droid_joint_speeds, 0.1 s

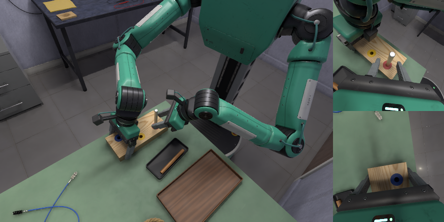R joints 61 14 -63 77 -138 91 61, 719 -58 18, 31 -5 -95, -16 -99 -1, 100. L joints 37 22 -42 110 -125 75 -12, 572 -6 73, 27 -65 -71, -93 -38 0, 48. Torso joints 585. Camera 890 259 617, -52 -38 -76, -65 76 7

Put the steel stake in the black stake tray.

[0.00, 0.00, 0.00, 0.00, 0.00, 0.00, 0.00, 0.18, -0.02, 0.00, 0.02, 0.00, 0.03, -0.03, -0.02, 0.92, 0.000]
